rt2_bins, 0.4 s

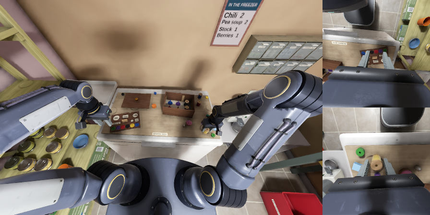R 380 -301 48, 0 0 -100, -6 100 0, 42. L 293 290 263, 0 -1 -100, 0 100 -1, 38. Base. Head 2 53. Camera 46 3 737, 60 2 -80, 4 -100 0

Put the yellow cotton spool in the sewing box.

0 128 128 127 128 128 128 194 128 128 128 128 128 128 167 128 128 128 128 128
